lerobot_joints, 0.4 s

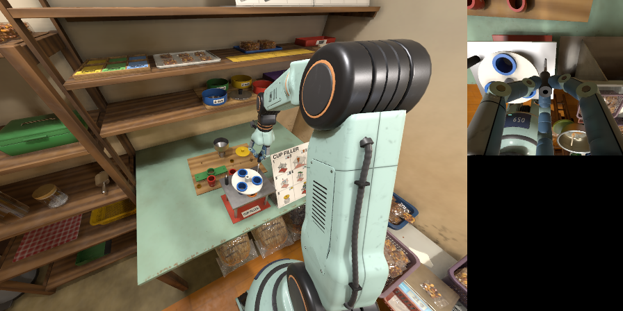R joints 18 19 102 2 55 100, 460 -145 1081, 1 0 -100, -49 -87 0, 12, tips 0 -14 146, 12 6 147, -12 6 146. Torso joints 320. Base. Head -24 44. Camera 42 176 1576, 66 -30 -70, -41 -91 0
{"j1.pos": 17.8, "j2.pos": 19.2, "j3.pos": 101.7, "j4.pos": 1.7, "j5.pos": 55.0, "j6.pos": 100.5, "grip.pos": 8, "thumb_x.pos": 0.0, "thumb_y.pos": -13.8, "thumb_z.pos": 146.1, "index_x.pos": 12.2, "index_y.pos": 6.4, "index_z.pos": 146.7, "middle_x.pos": -12.3, "middle_y.pos": 6.5, "middle_z.pos": 145.7, "t1.pos": 320.1, "forward.pos": 0.0, "left.pos": 0.0, "turn_left.pos": 0.0, "pan.pos": -24.3, "tilt.pos": 44.1}

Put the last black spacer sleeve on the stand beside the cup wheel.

{"j1.pos": 17.7, "j2.pos": 19.8, "j3.pos": 101.7, "j4.pos": 1.6, "j5.pos": 54.5, "j6.pos": 100.6, "grip.pos": 0, "thumb_x.pos": 0.0, "thumb_y.pos": -5.8, "thumb_z.pos": 142.1, "index_x.pos": -0.9, "index_y.pos": -0.6, "index_z.pos": 139.7, "middle_x.pos": -2.3, "middle_y.pos": 2.4, "middle_z.pos": 140.7, "t1.pos": 320.1, "forward.pos": 0.1, "left.pos": 0.0, "turn_left.pos": 0.0, "pan.pos": -24.2, "tilt.pos": 44.1}
